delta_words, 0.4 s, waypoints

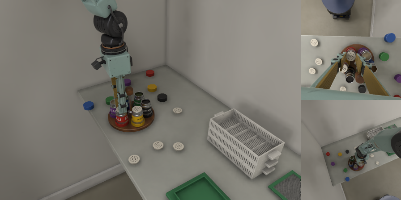R -139 580 812, 0 100 0, -40 0 92, 40. Camera 694, -2 57 82, 100 3 0

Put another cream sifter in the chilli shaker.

R down 2 tipaway 0 close 10
